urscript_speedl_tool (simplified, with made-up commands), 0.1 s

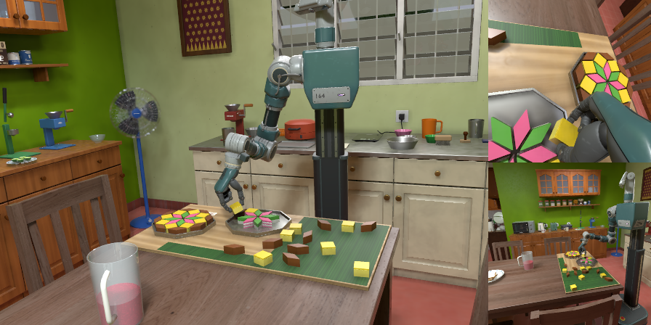R -64 476 1391, 33 94 9, -89 34 -30, 19, tips 15 22 124, 16 69 125, 6 43 70, -10 40 63, -21 40 57. Base. Camera 1302, -1 22 97, 100 6 0

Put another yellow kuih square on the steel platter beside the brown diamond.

speedl(in_tool([0.003, 0.003, 0.085, -0.06, 0.06, -0.03]), a=5)
rq_move(214)
set_thumb([0.000, 0.000, 0.000])
set_index([0.000, 0.000, 0.000])
set_middle([0.000, 0.000, 0.000])
set_ring([0.000, 0.000, 0.000])
set_little([0.000, 0.000, 0.000])
set_base([0.000, 0.000, 0.00])
